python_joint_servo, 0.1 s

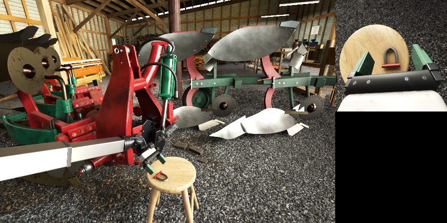R joints -57 74 213 233 -55 -74 -81, 592 729 531, 71 -34 -61, -43 -90 0, 94. Camera 807 -17 1122, -18 92 -34, 98 17 -5
arm.servo_j([-0.988, 1.288, 0.213, 0.233, -0.953, -1.291, -1.420])
arm.gripper.move(0.094)

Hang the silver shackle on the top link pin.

arm.servo_j([-0.985, 1.275, 0.219, 0.239, -0.955, -1.296, -1.401])
